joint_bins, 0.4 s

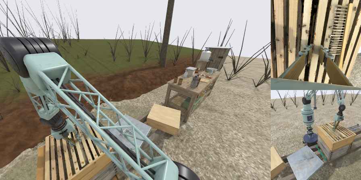R joints -22 51 103 -18 31 38, 749 237 948, 0 -17 -99, 0 -99 17, 25. Torso joints 280. Base. Camera 49 151 1736, 67 -57 -48, -65 -76 0

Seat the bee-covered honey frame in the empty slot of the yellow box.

130 126 130 134 125 122 29 128 128 128 128
